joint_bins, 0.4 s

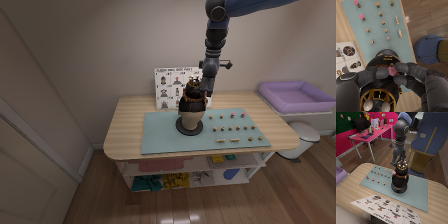R joints 130 21 -120 105 -68 32 -4, 722 -60 292, -2 -3 -100, -99 10 2, 10, tips 0 -18 159, 15 15 160, -15 15 160. Torso joints 584. Base. Camera 139 13 657, 73 15 -66, 20 -98 0

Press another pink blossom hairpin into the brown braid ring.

125 128 128 129 129 125 129 0 128 128 128 128 128 128 128 128 128 128 128 128 128
